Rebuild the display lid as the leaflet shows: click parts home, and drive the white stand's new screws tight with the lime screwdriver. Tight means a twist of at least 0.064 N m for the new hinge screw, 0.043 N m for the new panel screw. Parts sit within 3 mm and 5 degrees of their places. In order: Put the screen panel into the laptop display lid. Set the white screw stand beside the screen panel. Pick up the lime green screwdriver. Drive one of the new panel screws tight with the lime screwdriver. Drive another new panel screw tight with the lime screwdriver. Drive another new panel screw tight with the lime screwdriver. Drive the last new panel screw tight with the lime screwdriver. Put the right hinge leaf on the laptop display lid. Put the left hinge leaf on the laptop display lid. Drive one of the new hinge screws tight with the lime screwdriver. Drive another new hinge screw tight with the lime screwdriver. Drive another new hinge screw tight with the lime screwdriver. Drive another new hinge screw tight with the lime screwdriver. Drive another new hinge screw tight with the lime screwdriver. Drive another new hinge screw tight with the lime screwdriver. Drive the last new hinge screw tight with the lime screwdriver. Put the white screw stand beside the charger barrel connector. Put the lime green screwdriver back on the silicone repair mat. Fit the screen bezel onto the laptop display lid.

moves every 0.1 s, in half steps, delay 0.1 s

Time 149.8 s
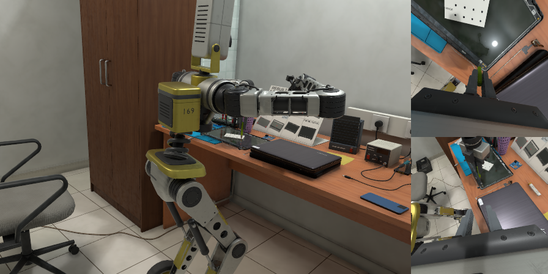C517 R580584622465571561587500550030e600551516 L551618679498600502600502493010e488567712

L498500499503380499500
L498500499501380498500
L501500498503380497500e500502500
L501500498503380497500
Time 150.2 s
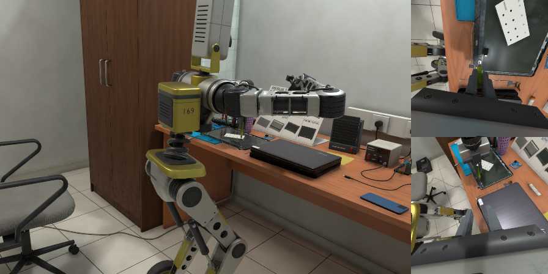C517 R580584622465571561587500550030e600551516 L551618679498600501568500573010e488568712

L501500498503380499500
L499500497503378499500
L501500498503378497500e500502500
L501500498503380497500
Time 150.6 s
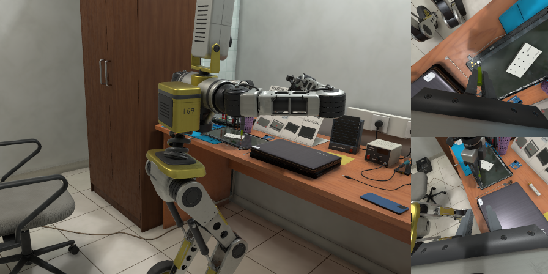C517 R580584622465571561587500550030e600551516 L551618679498600502484498599010e489569712

L503500499503380499500
L503500499503380499500
L502500501503380497500
L500500500503380497500e500500500
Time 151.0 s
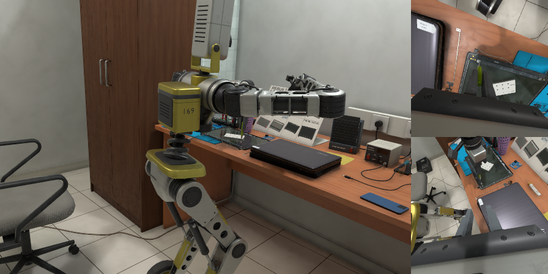C517 R580584622465571561587500550030e600551516 L551618678498600502413497550010e489570711

L500500500501378498500
L502500501501378498500
L501502503503380499500
L502502501503388499500
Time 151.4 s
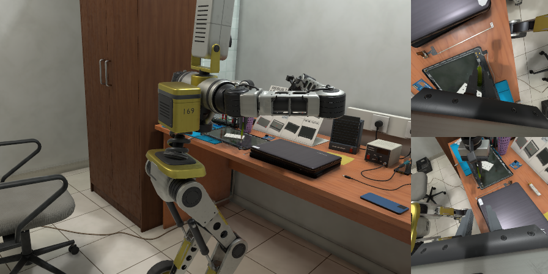C517 R580584622465571561587500550030e600551516 L552618679498600501407499463010e489571711

L500504500503428499500
L500506500
L500506500
L500504500500508500500
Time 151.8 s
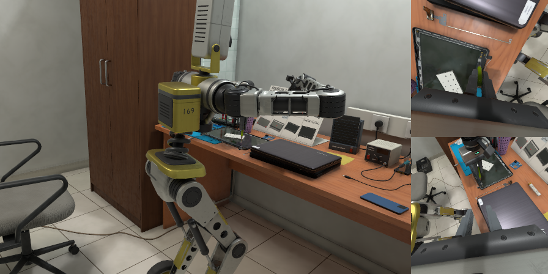C517 R580584622465571561587500550030e600551516 L552619679498600502431500427010e489572711

L500504500497550501500
L500504500497596501500
L498504499497618501500e497488503
L498504499497622503500
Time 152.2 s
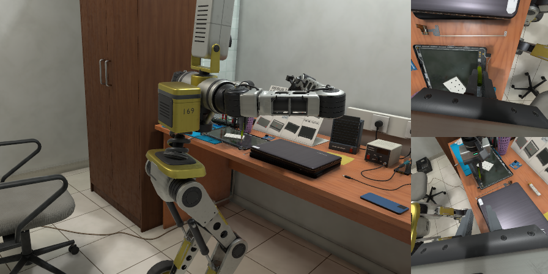C517 R580584622465571561587500550030e600551516 L552619679498600502406499466010e489571711

L498504499497622503500
L496504499497622503500
L496504499497624503500
L496504501497624503500
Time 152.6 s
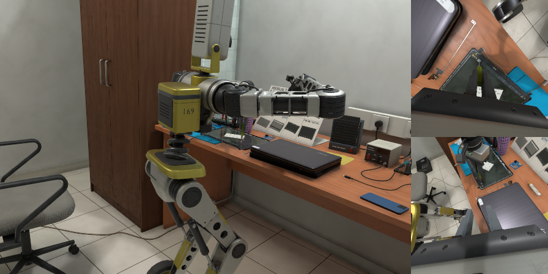C517 R580584622465571561587500550030e600551516 L551619679499600502415498552010e489570711

L496504501497622503500
L496504501499622504500
L497504501499624504500e502490501
L497504501498624506500
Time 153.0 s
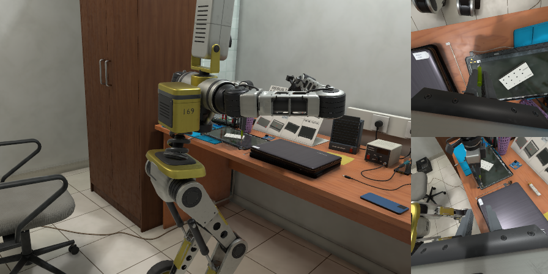C517 R580584622465571561587500550030e600551516 L551619679499600502488498599010e488569712

L497504501496622505500
L499504502497622503500
L499504502497622503500
L499504502497622503500
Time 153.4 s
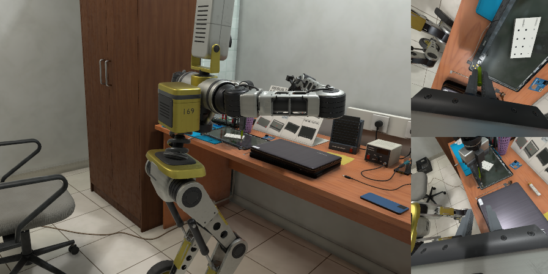C517 R580584622465571561587500550030e600551516 L551619679499600502570500571010e488568712

L499504502499622504500e502490501
L500504500499624504500
L500504500499624504500
L500504500497622503500
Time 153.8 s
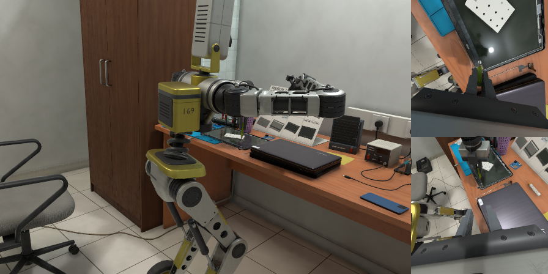C517 R580584622465571561587500550030e600550516 L551619679499600502599502489010e489566712

L500504500497622503500
L498504499499622504500
L498504499499622504500
L498504499498622506500
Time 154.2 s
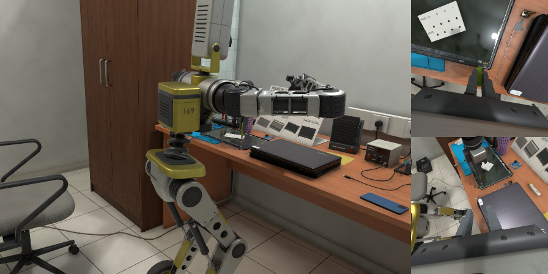C517 R580584622465571561587500550030e600550516 L552619679499600502553502415010e488566712

L500504500498622506500e506490500
L501504498499614504500
L498504499499572502500
hold
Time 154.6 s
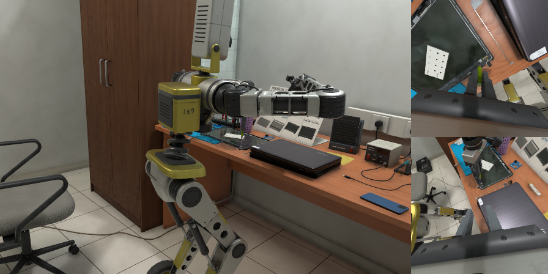C517 R580584622465571561587500550030e600551516 L552619679499600502470502405010e489564712

hold
L498504499499502502500
hold
hold
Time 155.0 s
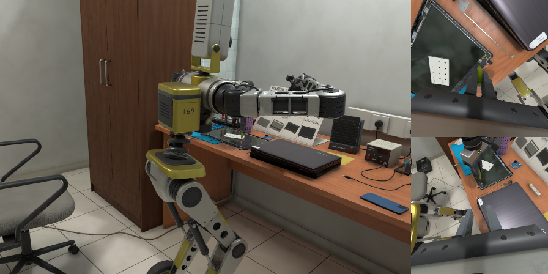C517 R580584622465571561587500550030e600551516 L552619679499600502468501405010e489564712

L498500499
L498494499499492502500
L499494502500450500500
L501496503503404499500
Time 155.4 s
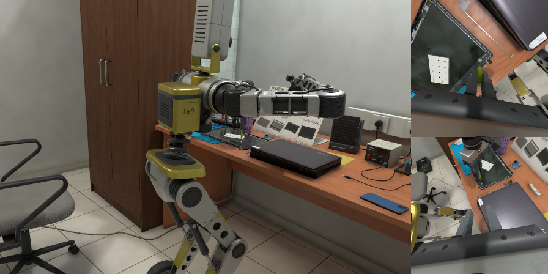C517 R580584622465571561587500550030e600551516 L552618679498600502483501402010e489564712

L499500502503384497500
L500500500503380497500
L499500502503380497500
L499500502503380499500
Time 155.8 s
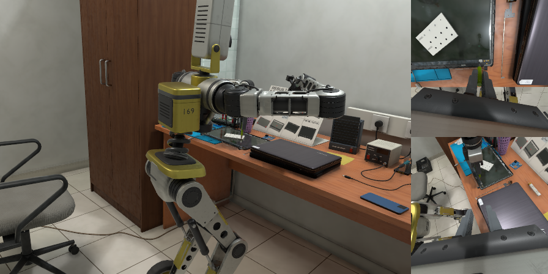C517 R580584622465571561587500550030e600551516 L552618679498600502565503424010e489566712

L498500499501380498500e497496501
L498500499501378496500
L498500499503378497500
L498500499503380499500
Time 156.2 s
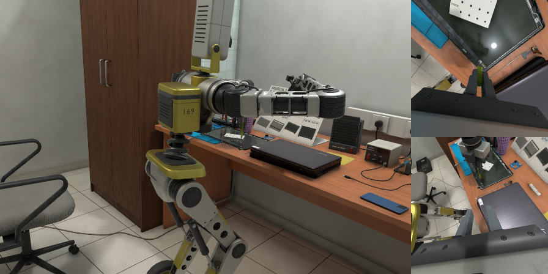C517 R580584622465571561587500550030e600551516 L551618679498600502600502504010e488566712

L498500499503380499500
L498500499503380497500
L499500497503380497500
L501500498503380499500
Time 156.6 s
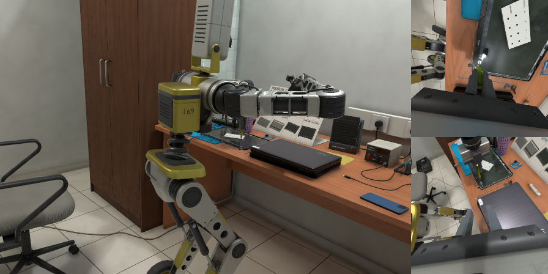C517 R580584622465571561587500550030e600551516 L551618679498600502559499580010e488567712

L501500498503380499500e500502500
L501500498503378497500
L501500498503378497500
L501500498501380498500
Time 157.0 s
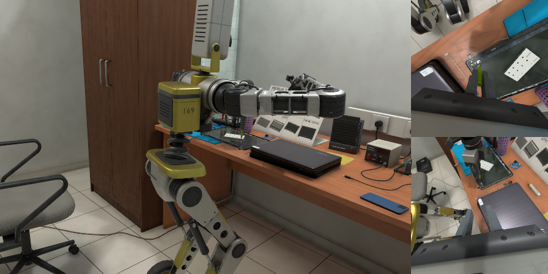C517 R580584622465571561587500550030e600550516 L551618679498600502473498596010e489568712

L501500498501380498500
L501500498503380499500e502498501
L503500499505380498500
L504500501503380497500
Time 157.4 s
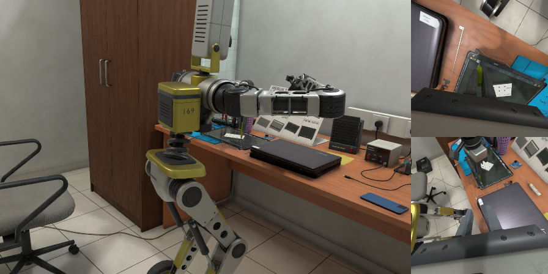C517 R580584622465571561587500550030e600551516 L551618678498600502408498540010e489569712

L502500501501378498500
L501500503503378499500
L500500500503380499500
L500502500503388499500
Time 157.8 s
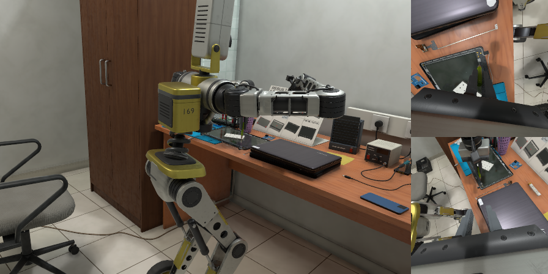C517 R580584622465571561587500550030e600551516 L552618678498600502412499453010e489571711

L500504500501430498500
L500508500500474500500
L499506502
L500504500500508500500
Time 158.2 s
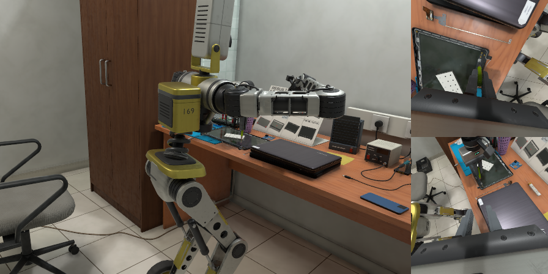C517 R580584622465571561587500550030e600551516 L552619679498600502431500427010e489572711

L500504500500550500500
L500504500499596502500e499492502
L500504500497618501500
L498504499497622503500
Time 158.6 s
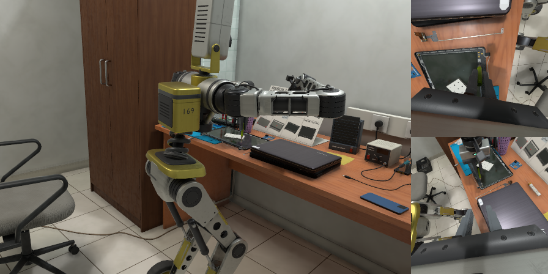C517 R580584622465571561587500550030e600550516 L552619678498600502403499477010e489570711

L498504499497622501500
L498504499497622503500
L497504501497622503500e497488503
L496504501497624503500
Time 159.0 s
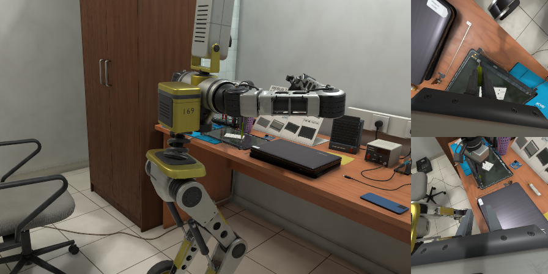C517 R580584622465571561587500550030e600551516 L551619679498600502421497561010e489569712

L496504501497624503500
L497504501499622504500
L497504501497622503500
L497504501497622503500
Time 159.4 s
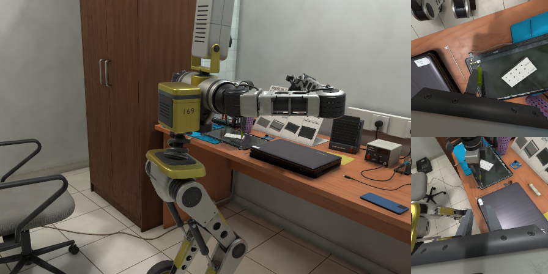C517 R580584622465571561587500550030e600551516 L551619679499600502499498600010e488568712

L497504501499622504500
L497504501499624504500
L499504502499624504500e502490501
L499504502497622503500
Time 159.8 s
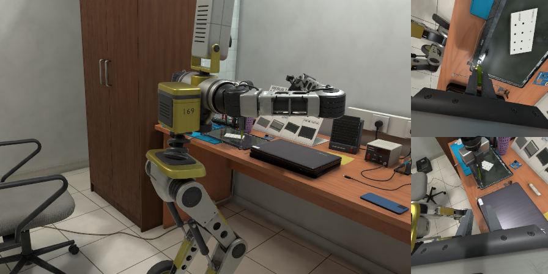C517 R580584622465571561587500550030e600551516 L551619679499600502578499562010e488567712

L499504502496622505500
L499504502499622504500
L499504502499622504500
L499504502499622504500
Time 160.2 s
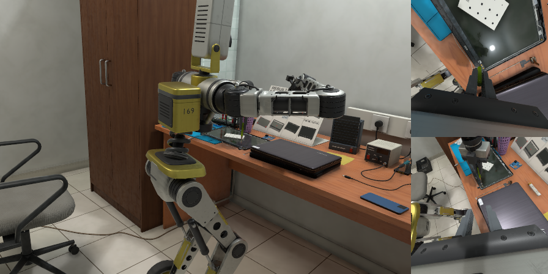C517 R580584622465571561587500550030e600551516 L551619679499600502597502478010e488566712

L500504500499622504500
L500504500499622504500e502494501
L500504500499622504500
L498504499499622504500
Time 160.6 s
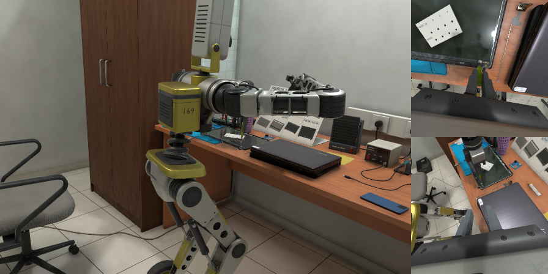C517 R580584622465571561587500550030e600550516 L552619679499600502543502410010e489565712

L498504499499622504500
L498504499499614504500
L498504499499572504500
hold
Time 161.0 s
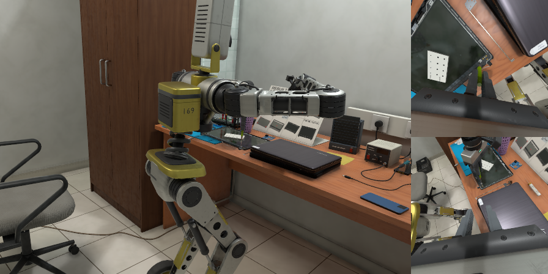C517 R580584622465571561587500550030e600550516 L552619679499600502470501405010e489565712

hold
hold
L500500500499490502500
L500494500500474500500
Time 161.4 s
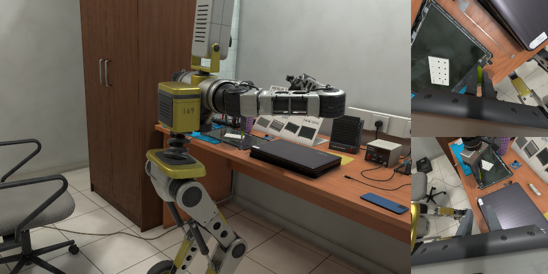C517 R580584622465571561587500550030e600550516 L552619679498600502471501404010e489565712

L499494502503446499500e502490501
L499496502503420499500
L500498500501398498500
L499500502501386498500
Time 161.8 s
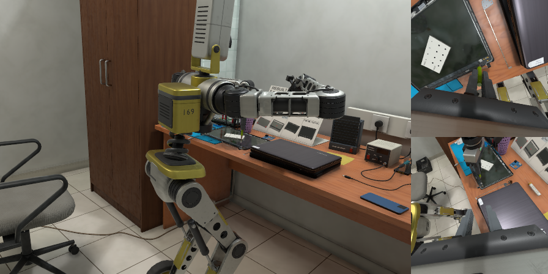C517 R580584622465571561587500550030e600551516 L552618679498600502526502403010e489564712

L497500501503380499500
L497500501503380497500
L498500499503380497500
L498500499503380499500
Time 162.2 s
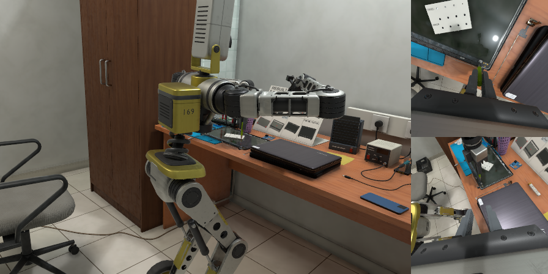C517 R580584622465571561587500550030e600551516 L551618679498600502591502460010e488565712

L500500500503380499500e500498500
L500500500503378497500
L498500499503378497500
L498502499503380497500
